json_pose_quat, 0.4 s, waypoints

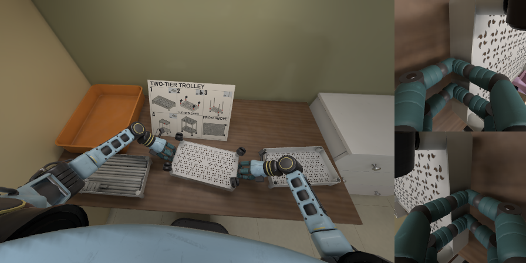R 397 -143 48, 9 69 -72, -8 -71 -69, 0, tips 19 4 126, 19 11 131, -19 10 133, -19 4 126. L 431 169 47, -8 -69 -72, -8 -72 69, 0, tips 19 -4 126, 19 -11 132, -19 -10 132, -19 -3 125. Base. Head 8 56. Camera 124 10 749, 55 8 -83, 14 -99 0
{"right": {"position": [0.397, -0.143, 0.048], "rotation": [0.374, -0.925, 0.055, -0.024], "gripper": 0.000, "thumb": [0.019, 0.004, 0.126], "index": [0.019, 0.011, 0.131], "middle": [-0.019, 0.010, 0.133], "ring": [-0.019, 0.004, 0.126]}, "left": {"position": [0.431, 0.169, 0.047], "rotation": [0.371, 0.927, -0.051, -0.021], "gripper": 0.000, "thumb": [0.019, -0.004, 0.126], "index": [0.019, -0.011, 0.132], "middle": [-0.019, -0.010, 0.132], "ring": [-0.019, -0.003, 0.125]}, "base": [0.000, 0.000, 0.000], "head": [0.140, 0.977]}

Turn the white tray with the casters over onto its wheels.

{"right": {"position": [0.395, -0.140, 0.101], "rotation": [0.383, -0.917, 0.018, -0.106], "thumb": [0.019, 0.023, 0.112], "index": [0.019, -0.034, 0.095], "middle": [-0.019, -0.037, 0.093], "ring": [-0.019, 0.034, 0.098]}, "left": {"position": [0.428, 0.159, 0.100], "rotation": [0.393, 0.914, -0.087, 0.056], "thumb": [0.019, -0.024, 0.112], "index": [0.019, 0.035, 0.094], "middle": [-0.019, 0.034, 0.095], "ring": [-0.019, -0.032, 0.100]}}
